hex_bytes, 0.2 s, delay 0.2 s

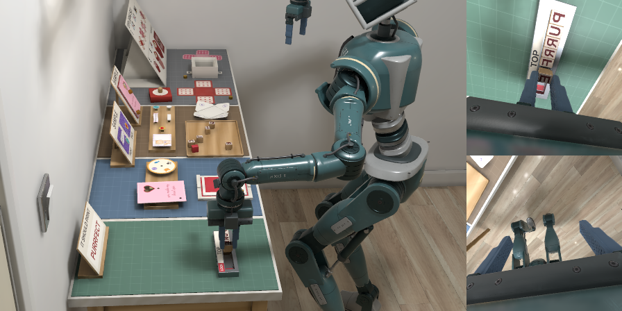R 255 766 2151, 0 100 0, 49 0 87, 110. L 28 1013 1271, 0 100 0, 99 0 11, 21. Base. Camera 1069, 2 51 86, 100 -4 0

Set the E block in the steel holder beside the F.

8008008008008008000008047F083F800800800E1F800800800
